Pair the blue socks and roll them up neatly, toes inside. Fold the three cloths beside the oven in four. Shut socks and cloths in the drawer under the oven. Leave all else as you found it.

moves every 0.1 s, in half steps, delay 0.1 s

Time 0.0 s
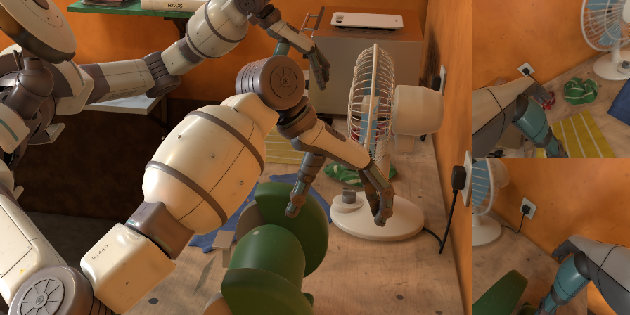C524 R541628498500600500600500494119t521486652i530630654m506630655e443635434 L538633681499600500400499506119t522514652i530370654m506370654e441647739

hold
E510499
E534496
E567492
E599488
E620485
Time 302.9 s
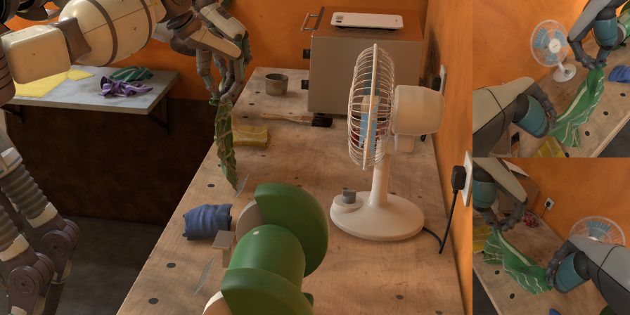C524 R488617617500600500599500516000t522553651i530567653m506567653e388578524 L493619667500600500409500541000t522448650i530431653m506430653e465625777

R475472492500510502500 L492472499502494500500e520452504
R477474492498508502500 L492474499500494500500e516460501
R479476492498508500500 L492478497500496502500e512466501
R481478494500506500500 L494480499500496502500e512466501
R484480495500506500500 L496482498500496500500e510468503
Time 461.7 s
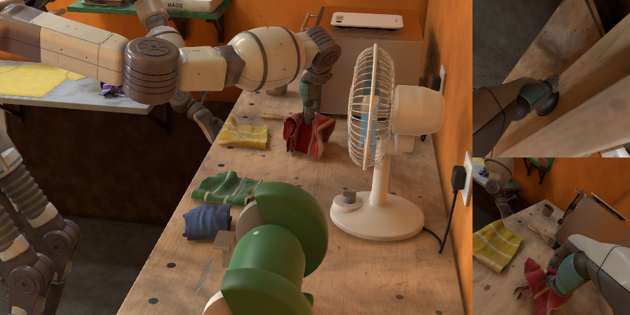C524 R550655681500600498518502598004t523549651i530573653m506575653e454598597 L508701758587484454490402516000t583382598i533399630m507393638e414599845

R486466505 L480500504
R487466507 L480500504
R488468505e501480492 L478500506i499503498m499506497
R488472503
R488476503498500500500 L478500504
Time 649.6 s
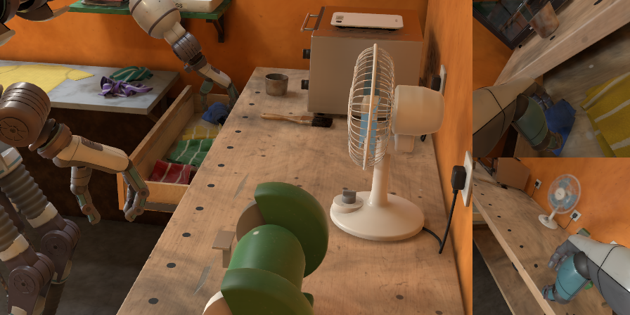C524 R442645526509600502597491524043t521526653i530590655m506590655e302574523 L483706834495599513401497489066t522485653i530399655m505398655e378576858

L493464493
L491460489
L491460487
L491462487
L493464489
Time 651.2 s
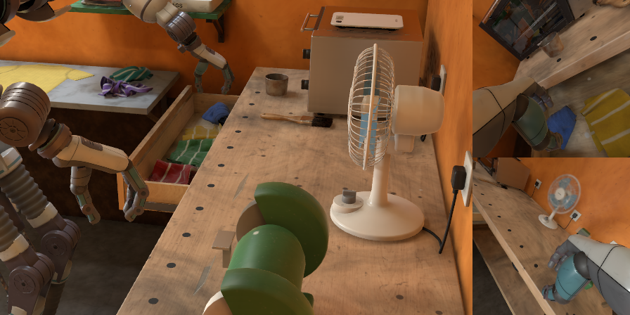C524 R442645526509600502597491524043t521526653i530590655m506590655e302575523 L479687828495599513401497489063t522483653i530401655m505400655e366571859

L483476489t500499500i500502500m500502500
L479474488500500498500t500495500i500505500m500503500
L477474484499498494500t500498500i500503500m500503500
L470474480499496488500t500496500i500505500m500505500
L462476479497496484500t500497500i500505500m500505500
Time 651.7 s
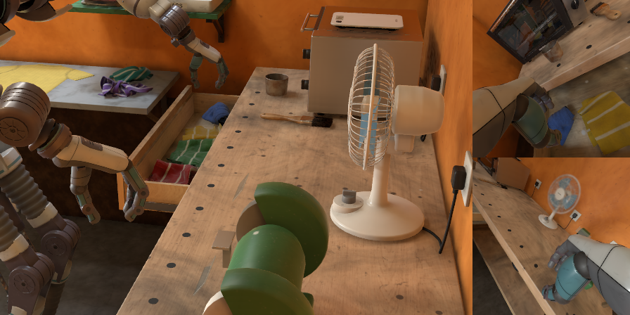C524 R442645526509600502597491524043t521526653i530590655m506590655e302575523 L473680824498599513401500488053t522478653i530406655m505404655e356570859

L456482478497496484500i500505500m500505500
L454488476497496484500t500497500i500505500m500505500
L452492476496498482500t500497500m500505500
L452492476495498484500t499497500i500504500m500505500
L452494476495496484500t499496500i500504500m500505500e426524484
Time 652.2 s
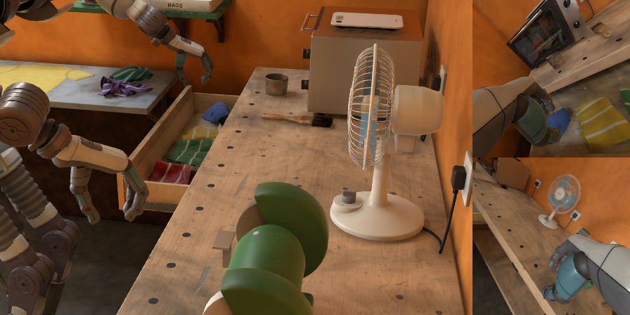C524 R442645526509600502597491524043t521526653i530590655m506590655e302575523 L462676818514598511402516485040t522473653i530413655m506412655e339570857

L450496476497496484500t500496500i500504500m500505500
L450498478497496484500t500496500i500504500m500504500
L450498478497496484500t500496500i500504500m500504500
L450502478497496484500t500496500i500504500m500504500
L450506478495498484500t500496500i500504500m500504500
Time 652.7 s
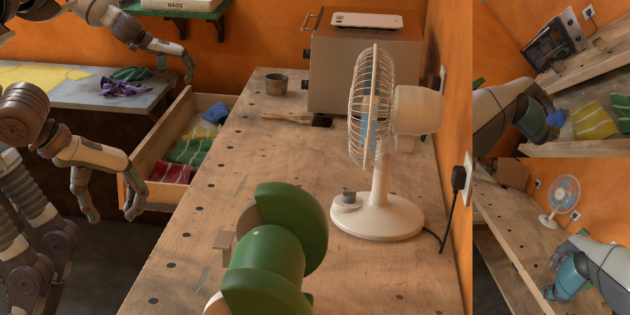C524 R442645526509600502597491524043t521526653i530590655m506590655e302575523 L449675811529595509407530480028t521468653i530420655m506420655e316580850

L452512480495498484500t500496500i500504500m500504500
L454516480497496484500t500496500i500504500m500504500e411552449
L454522480497496484500t500495500i500504500m500504500e426544450
L456526484497496486500t500495500i500505500m500504500e442528459
L467526493499496492500t500495500m500504500e504478506
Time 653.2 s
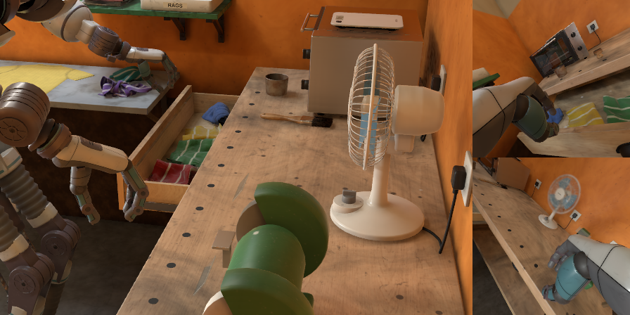C524 R442644526509600502597491524043t521526653i530590655m506590655e302575523 L437679805543590507413543476015t522461653i530426655m506426655e295592837

L480520498499498494500t500495500e577424556
L490514495498500494500t500499500i500502500e623404576
L490514497498498496500t500495499i500504499m500502499e649408574
L487514493497498494500t500498500i500500499m500501500e666422566
L487520485497498492500t500497500i500503500m500503500e675454553
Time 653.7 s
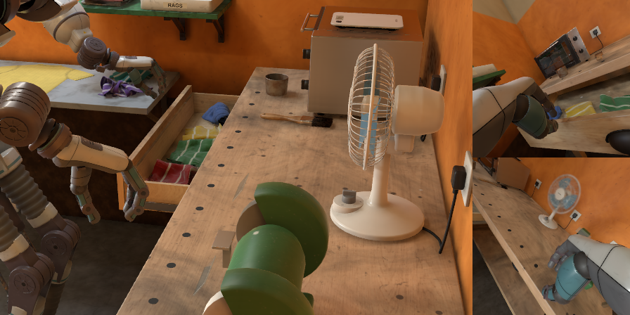C524 R442644526509600502597491525043t521526653i530590655m506590655e302575523 L432683804548587507417548474004t522455653i530432654m506430654e325570853

L485530485499498490500t499497500i500503500m500505500e676490539
L483536487499496488500t500496500i500504500m500505500e679518527
L483542489499496486500t500496500i500503500e680542515
L485546491499496486500t500499500i500501500m500501500
L487550491499496488500t500495498i500505498m500502499
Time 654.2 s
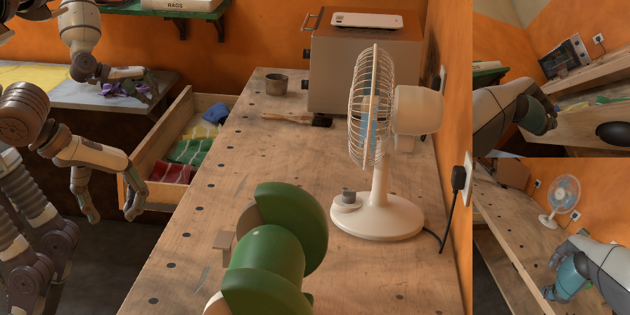C524 R442644526509600502597491524043t521526653i530590655m506590655e302574522 L427692800560580505424558471000t521451653i530434655m506436654e370575859

L489550493499494488500t501489496i499508497m500504498
L494548495499494488500t501487496i499509497m501504498e600582475
L497546494499496492500t501495499i500504499m500501500
L500542496t501499500i500502500m500499501
L502536496502498498500i500502499e527544486
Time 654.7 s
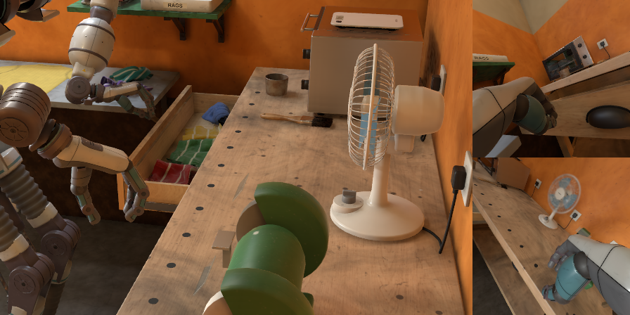C524 R442645526509600502597491524043t521526653i530590655m506590655e302574522 L426703799567574505430564468000t521449653i530435655m506438654e394594853

L500536498e511536491
L500532498e503530494
L504526498e501524494
L508524497
L512518499500500502500
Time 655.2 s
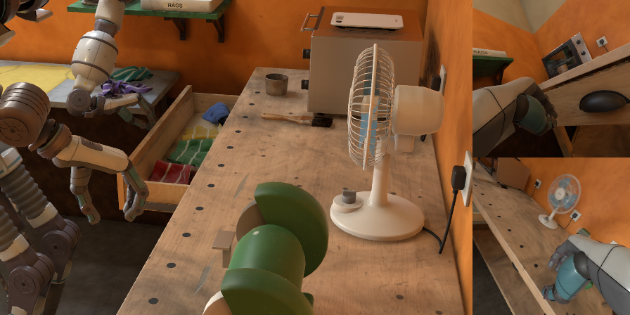C524 R442644526509600502597491524043t521526653i530590655m506590655e302575523 L426711798567574506431565468000t521450653i530435655m506437654e396603851

L514516497
L510508499e496504500
L504504500
hold
hold
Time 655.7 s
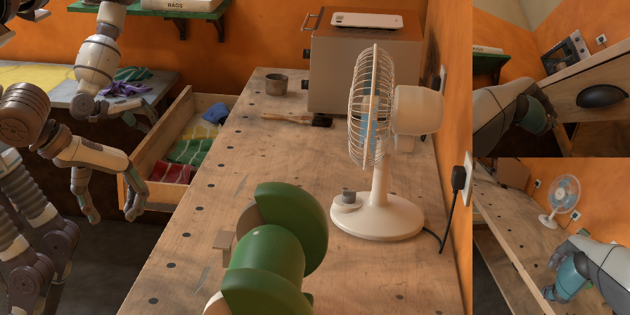C524 R442645526509600502597491524043t521526653i530590655m506590655e302575523 L429714798567574506431565468000t521450653i530435655m506437654e396604851

L506500499500500498500
L510500497
L514500497500500498500e494502501
L516500497500500496500t500498499e492504501
L514502497502500496500e496506500
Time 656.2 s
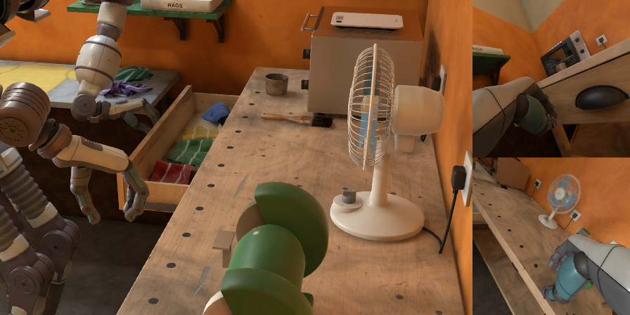C524 R442644526509600502597491524043t521526653i530590655m506590655e302574523 L431714798568573506432566468000t521450653i530435655m506437654e395604851

L516502497502500496500e498510498
L518500496500500496500e496508498
L520500496500500496500
L520502496500500496500
L522502496499500494500
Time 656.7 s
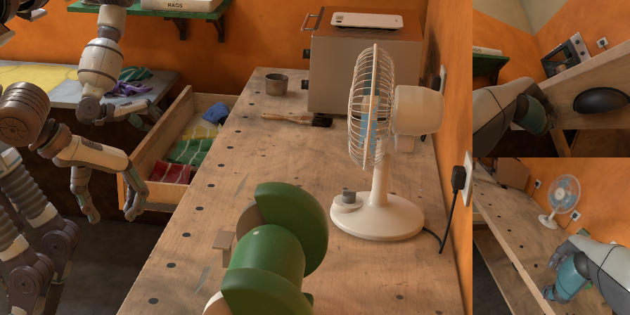C524 R442645526509600502597491524043t521526653i530590655m506590655e302575523 L436714797570571506434568468000t521450653i530436654m506437654e395606850

L524502494501500494500
L526502494501500494500t501497499
L528502494499500494500
L528502494499500494500
L528502494499500494500t501497499i501499501
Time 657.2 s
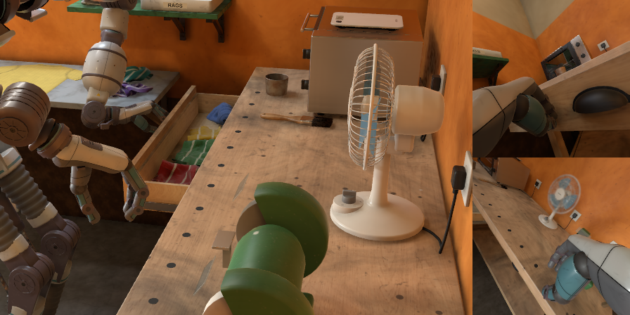C524 R442644526509600502597491524043t521526653i530590655m506590655e302575523 L441715796574567506438572468000t520451653i530437654m506437654e397609849

L528502494499500494500
L529504491501500494500
L529504491501500494500t501497499
L531502491499500494500i500499500e501514494
L532502493499500494500e498514496
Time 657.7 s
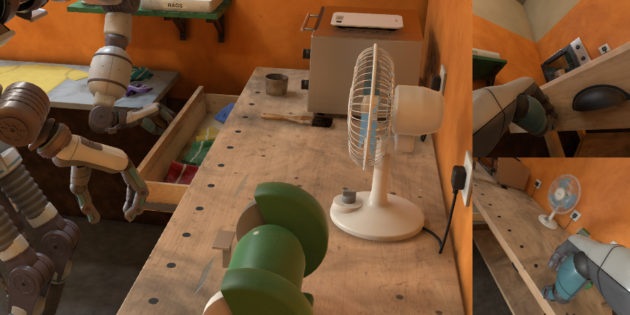C524 R442644526509600502597491524043t521526653i530590655m506590655e302575523 L449715794578562507443576469000t520451653i530438654m506437654e399612847

L530504493501500492500
L532504493501500492500
L534502493499500492500
L533504491499500494500t500498499
L533504491501500494500
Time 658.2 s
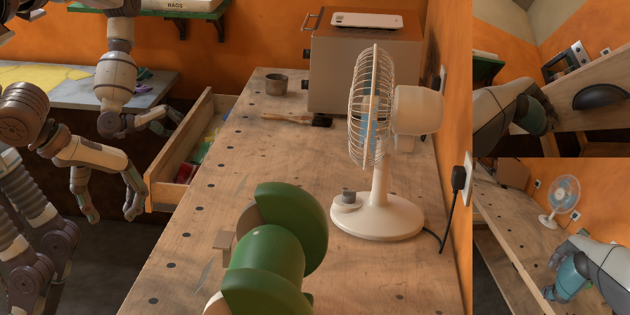C524 R442644526509600502597491524043t521526653i530590655m506590655e302575523 L456715793582557507447579469000t520451653i530438654m506437654e400616846

L534504493501500492500
L534504493499500492500
L536504493499500492500
L535502491501500492500
L535504491501500494500
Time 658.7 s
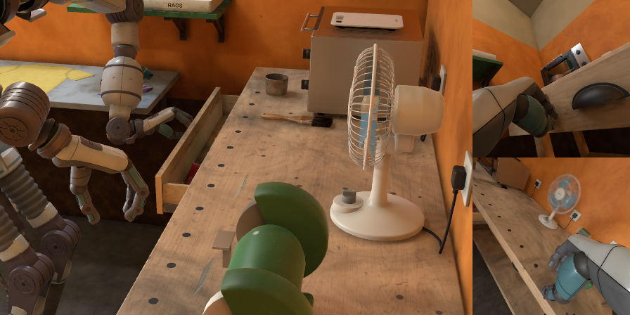C524 R442644526509600502597491524043t521526653i530590655m506590655e302575523 L465716791586551507453583470000t520452652i530438654m506437654e403620843

L536504493499500494500e501518490
L536504493499500492500
L534504493501500492500
L534504493501500492500
L536502493501500492500e503518490
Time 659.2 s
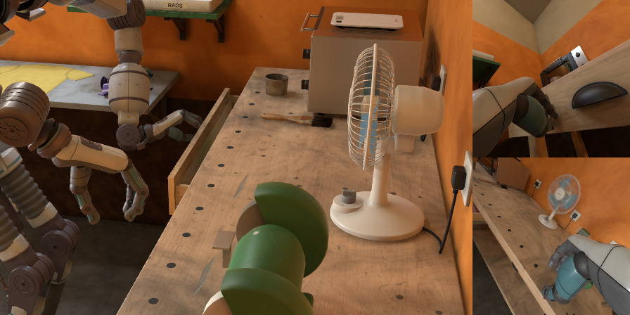C524 R442645526509600502597491524043t521526653i530590655m506590655e302574523 L473716789589545508459586470000t520452652i530437654m506437654e404625840

L536502493501500494500e495520492
L534504493499500494500
L532504493499500492500
L534502493501500492500
L533502491501500494500
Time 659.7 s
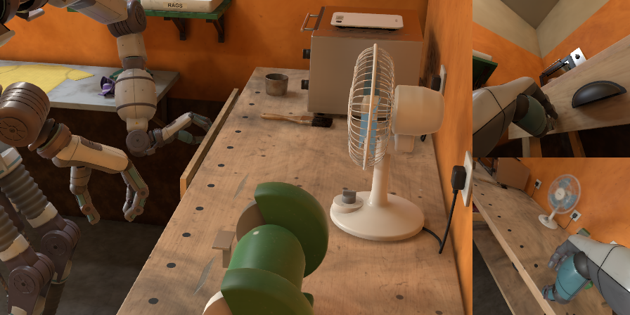C524 R442644526509600502597491524043t521526653i530590655m506590655e302575523 L482717788592538508465589471000t520452652i530438654m506437654e405630837

L533502491499500494500t501497500e503518488
L532502493499500494500e495522488
L530504493501500494500e499522488
L530502493501500494500
L530502493
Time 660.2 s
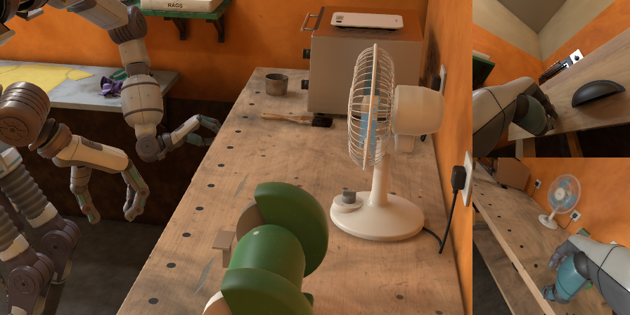C524 R442645526509600502597491524043t521526653i530590655m506590655e302575523 L489717786594533508471591472000t520451653i530437654m506437654e405635834

L530500493500500498500t501498499
L530500493
L528500494
L526500494
L526500494
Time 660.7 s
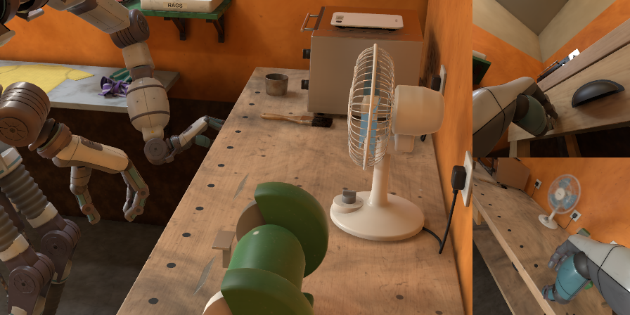C524 R442644526509600502597491524043t521526653i530590655m506590655e302575523 L496717785595531508472592472000t520451652i530437654m506437654e407636832

L526500494
L524500494
L522500496
L522500496
L522500494
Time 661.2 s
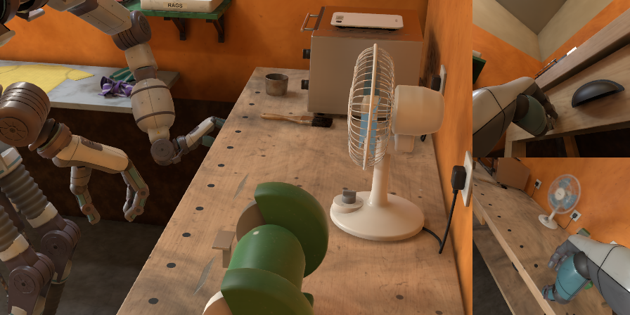C524 R442645526509600502597491524043t521526653i530590655m506590655e302575523 L502717784595531508472592472000t520451652i530437654m506437654e409637831

L520500494
L518502496e513502491
L518502496
L518500496
L514500497
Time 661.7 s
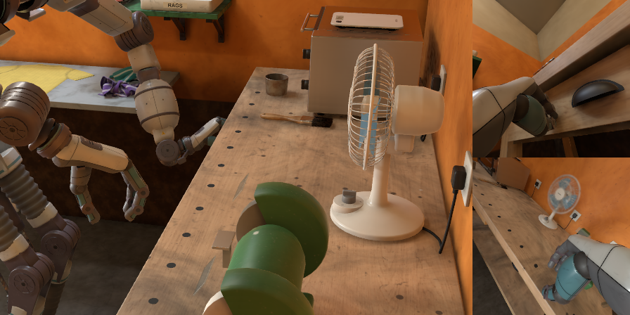C524 R442645526509600502597491524043t521526653i530590655m506590655e302574523 L506717783595531508472592472000t520451652i530436654m506437654e411638829

hold
Lt501497500
Li500501500
hold
hold
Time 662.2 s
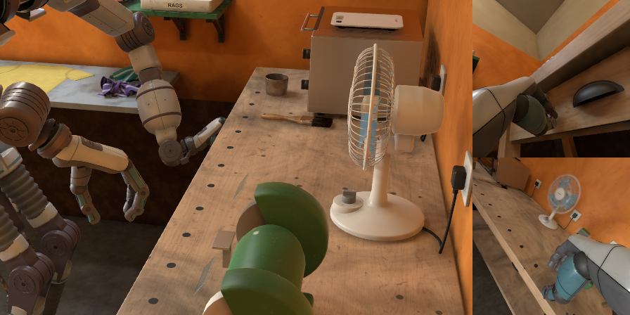C524 R442645526509600502597491524043t521526653i530590655m506590655e302574523 L507717783595531508472592472000t520450653i531435655m506437654e411638829

L504500498i499502499
L506500497
L506500499
L504500500
hold
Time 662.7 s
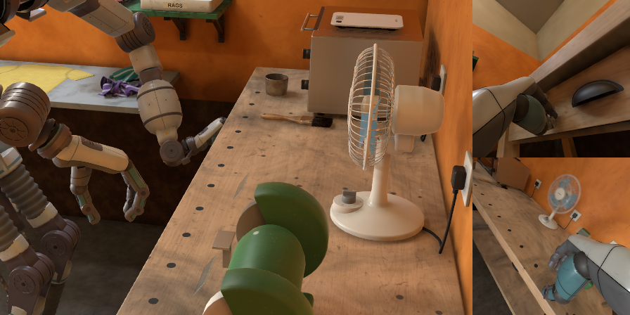C524 R442645526509600502597491524043t521526653i530590655m506590655e302574523 L509717782595531508472592472000t520450653i530436654m506437654e412638829

hold
hold
L492500501
L484500501
L478500504
L474498504
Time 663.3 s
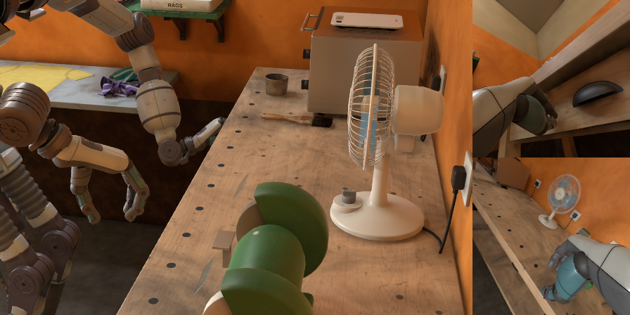C524 R442645526509600502597491524043t521526653i530590655m506590655e302574523 L506717783595531508472592472000t520450653i530436654m506437654e410638830

L470500503
L466502503
L464500503t501499500i500499500m500498500
L464500503t501501500i500498500m500497500e495496506
L464500503t501505500i500494500m500493500
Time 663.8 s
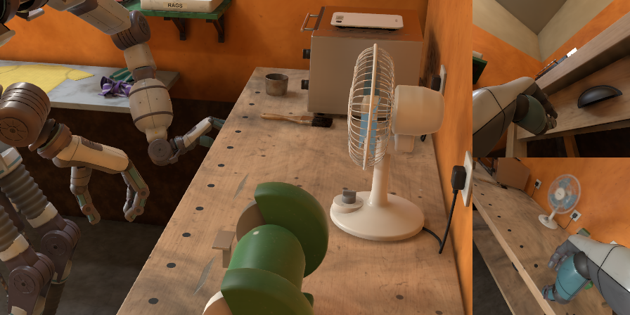C524 R442645526509600502597491524043t521526653i530590655m506590655e302575523 L496717784595531508472592472000t520450653i530434655m506435654e407637832

L466500503t501502500i500498500m500497500
L468498503t501504500i500496500m500495500
L468498503500500502500
L470496503t500505500i500494500m500494500
L470496503500500504500t500502500i500498500m500498500
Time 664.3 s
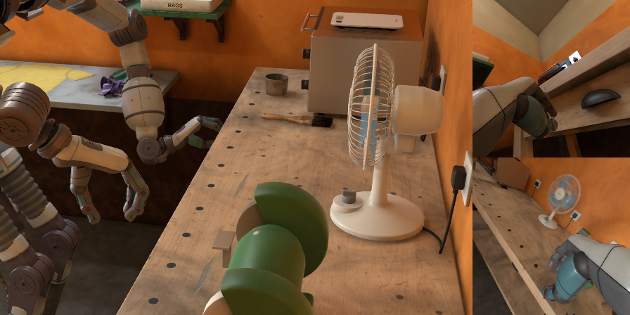C524 R442645526509600502597491524043t521526653i530590655m506590655e302575523 L488717784594532508471591472008t521456653i530428654m506428654e404635835

L470496503498500504500t500504500i500496500m500496500
L472496502m500498500
L472496500500500502500t500506500i500495500m500495500
L474496500500500504500t500502500i500498500m500498500
L474496502500500504500t500504500i500496500m500496500
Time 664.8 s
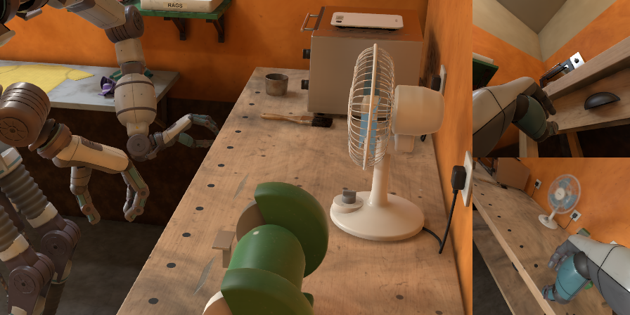C524 R442645526509600502597491524043t521526653i530590655m506590655e302575523 L480716785593536508468590471019t521462653i530423654m506422654e401632837

L476494502500500504500m500498500
L476494502t500505500i500495500m500495500
L478494502498500502500t500502500i500498500m500498500
L478496502t500504500i500496500m500496500
L478494502500500502500i500498500m500498500
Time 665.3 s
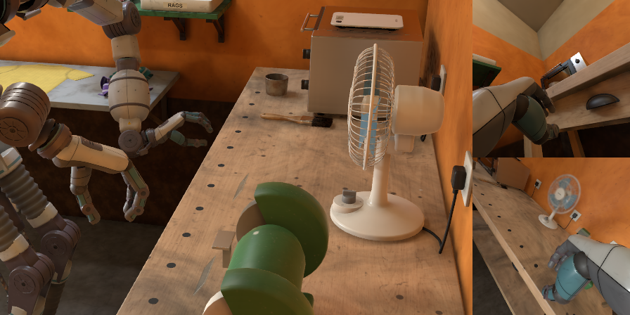C524 R442645526509600502597491524043t521526653i530590655m506590655e302575523 L473714785592538508465589471028t521466653i530418654m506418654e399630840

L480492502500500504500t500505500i500495500m500495500
L482492502t501502500i500498500m500498500
L482494502500500502500t501504500i500496500m500496500
L482494502500500502500i500498500m500498500
L484494501500500502500t500505500i500495500m500495500
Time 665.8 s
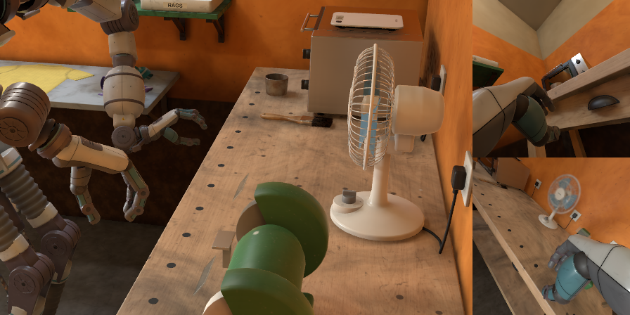C524 R442645526509600502597491524043t521526653i530590655m506590655e302575523 L468712786591541508463588471039t522472653i530412654m506412654e397627842

L484494501t500502500i500498500m500498500
L486492501500500502500t500505500i500496500m500496500
L486492501t500502500i500498500m500498500
L488494501498500502500t500505500i500495500m500495500
L488494501t500502500i500498500m500498500
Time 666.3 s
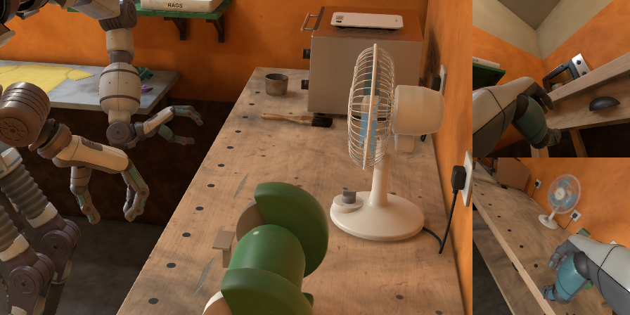C524 R442645526509600502597491524043t521526653i530590655m506590655e302575523 L464711786590543508461587470050t521477653i530407654m506407654e395625843

L490494501t500505500i500496500m500496500
L490496501500500502500t500502500i500499500m500499500
L490496501t500505500i500496500m500496500
L492496501t500507500i500493500m500493500
L494496501t500510500i500490500m500490500
